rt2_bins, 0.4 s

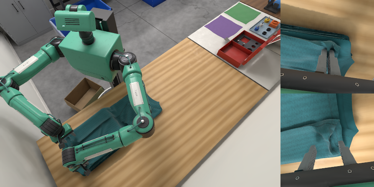R 561 36 921, -3 1 -100, 87 -49 -3, 50. L 653 200 903, 0 -1 -100, 86 -50 0, 4. Base. Camera 652 604 1900, -46 -24 -86, -36 93 -7

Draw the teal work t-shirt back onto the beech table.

0 129 129 116 133 135 128 138 128 128 128 128 128 128 241 128 128 128
